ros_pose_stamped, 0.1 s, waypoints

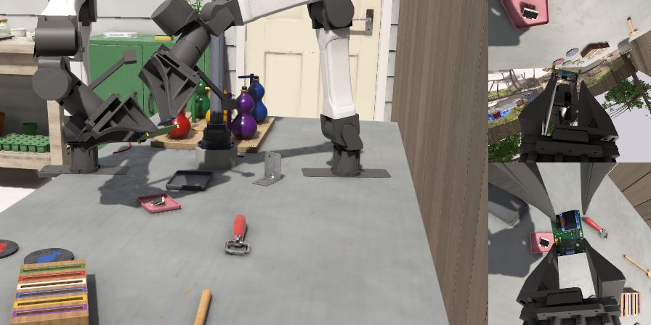R 334 -119 155, 1 73 -68, 72 47 52, 49. L 302 -76 176, 69 -41 -60, 72 45 52, 41. Camera 1512 46 424, -96 1 -27, 1 100 2
right_pose: {position: {x: 0.3340, y: -0.1189, z: 0.1550}, orientation: {x: -0.359, y: -0.843, z: -0.371, w: 0.150}}
right_gripper: {position: 0.0489}
left_pose: {position: {x: 0.3024, y: -0.0762, z: 0.1764}, orientation: {x: 0.522, y: 0.726, z: 0.038, w: 0.446}}
left_gripper: {position: 0.0410}

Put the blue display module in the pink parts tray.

right_pose: {position: {x: 0.3343, y: -0.1191, z: 0.1546}, orientation: {x: -0.359, y: -0.843, z: -0.371, w: 0.150}}
right_gripper: {position: 0.0394}
left_pose: {position: {x: 0.3022, y: -0.0764, z: 0.1774}, orientation: {x: 0.519, y: 0.725, z: 0.040, w: 0.452}}
